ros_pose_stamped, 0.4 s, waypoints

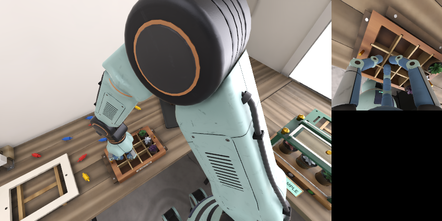R 347 176 45, 2 1 -100, 3 -100 0, 16, tips 0 -19 146, 12 8 146, -12 8 145. Base. Camera 40 171 657, 53 -33 -78, -52 -85 0
pose: {position: {x: 0.3472, y: 0.1756, z: 0.0447}, orientation: {x: -1.000, y: -0.015, z: -0.009, w: 0.002}}
gripper: {position: 0.0159}
thumb: {thumb_x: 0.0000, thumb_y: -0.0192, thumb_z: 0.1462}
index: {index_x: 0.0124, index_y: 0.0079, index_z: 0.1459}
middle: {middle_x: -0.0115, middle_y: 0.0078, middle_z: 0.1451}
base: {forward: 0.0000, left: 0.0000, turn_left: 0.000}

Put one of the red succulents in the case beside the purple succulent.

pose: {position: {x: 0.3583, y: 0.1564, z: 0.0808}, orientation: {x: -1.000, y: -0.015, z: -0.002, w: 0.003}}
gripper: {position: 0.0470}
thumb: {thumb_x: 0.0000, thumb_y: -0.0318, thumb_z: 0.1462}
index: {index_x: 0.0264, index_y: 0.0154, index_z: 0.1460}
middle: {middle_x: -0.0279, middle_y: 0.0165, middle_z: 0.1460}
base: {forward: 0.0000, left: -0.0001, turn_left: 0.000}
